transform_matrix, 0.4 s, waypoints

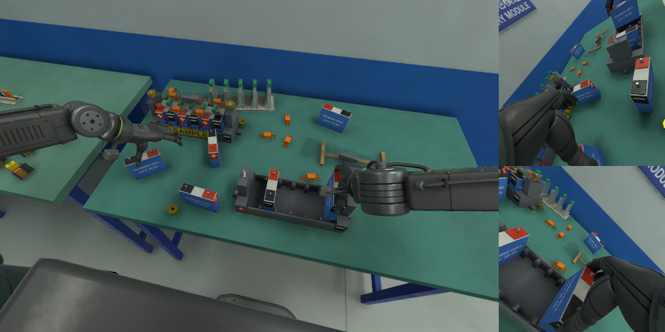R 432 -140 982, 0 0 -100, 100 0 0, 81, tips 14 -14 102, 18 96 101, 4 94 104, -10 88 102, -24 87 86. L 452 340 970, -1 -1 -100, -74 67 0, 81, tips 13 23 96, 18 -101 96, 3 -102 98, -11 -102 94, -24 -98 77. Base. Head 12 55. Camera 124 16 1469, 56 12 -82, 21 -98 0
right matrix: 0.003 1.000 -0.001 0.432 1.000 -0.003 0.000 -0.140 0.000 -0.001 -1.000 0.982; gripper: 0.081; thumb: 0.014 -0.014 0.102; index: 0.018 0.096 0.101; middle: 0.004 0.094 0.104; ring: -0.010 0.088 0.102; little: -0.024 0.087 0.086
left matrix: -0.668 -0.744 -0.006 0.452 -0.744 0.668 -0.009 0.340 0.011 -0.002 -1.000 0.970; gripper: 0.081; thumb: 0.013 0.023 0.096; index: 0.018 -0.101 0.096; middle: 0.003 -0.102 0.098; ring: -0.011 -0.102 0.094; little: -0.024 -0.098 0.077
base: 0.000 0.000 0.000
head: 0.210 0.959

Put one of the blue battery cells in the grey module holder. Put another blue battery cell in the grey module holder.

right matrix: 0.004 1.000 0.000 0.432 1.000 -0.004 0.001 -0.140 0.001 0.000 -1.000 0.984; thumb: 0.012 0.008 0.105; index: 0.016 0.066 0.107; middle: 0.005 0.076 0.105; little: -0.024 0.088 0.085
left matrix: -0.790 -0.613 0.002 0.457 -0.613 0.790 0.000 0.415 -0.002 -0.002 -1.000 0.968; thumb: 0.013 0.024 0.096; index: 0.018 -0.102 0.096; ring: -0.010 -0.101 0.095; little: -0.024 -0.098 0.078
head: 0.213 0.959
